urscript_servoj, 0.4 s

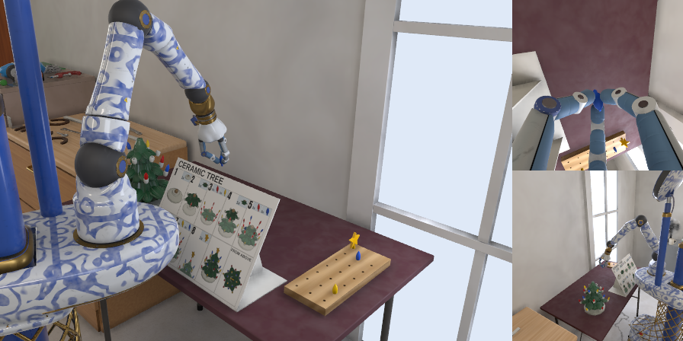R joints -51 23 -11 114 -3 24 59, 450 312 982, 32 15 -93, 92 -27 27, 9, tips 0 -12 146, 11 6 146, -11 6 147. Torso joints 571. Base. Camera -26 -1046 1514, 38 85 -37, 92 -40 1
servoj([-0.8863, 0.4046, -0.1946, 1.9844, -0.0557, 0.4105, 1.0213])
rq_move(239)
set_thumb([0.000, -0.012, 0.146])
set_index([0.011, 0.006, 0.146])
set_middle([-0.011, 0.006, 0.147])
set_torso([0.571])
set_base([0.000, 0.000, 0.0000])

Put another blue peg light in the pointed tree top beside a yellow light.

servoj([-1.2119, 0.3799, -0.2943, 1.9908, -0.1562, 0.4323, 1.3455])
rq_move(255)
set_thumb([0.000, -0.005, 0.142])
set_index([0.001, -0.001, 0.140])
set_middle([0.001, 0.000, 0.140])
set_base([0.000, 0.000, 0.0001])
